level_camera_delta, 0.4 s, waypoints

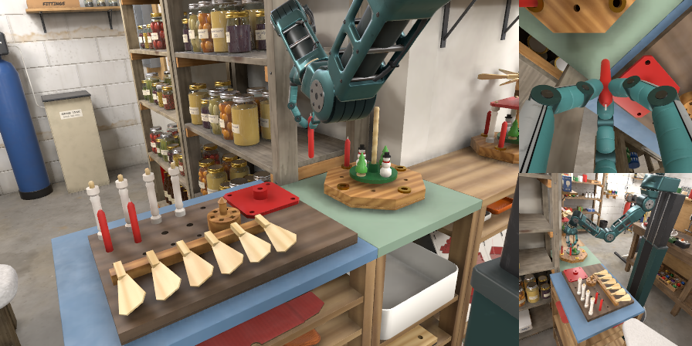R 111 221 884, -1 100 -2, -71 -2 -70, 8, tips 0 -12 151, 11 6 151, -10 6 152. Base. Camera 1213, -2 36 93, 100 6 0

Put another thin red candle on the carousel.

R630488567501512500496t500517490i478488485m523487483 B500500500
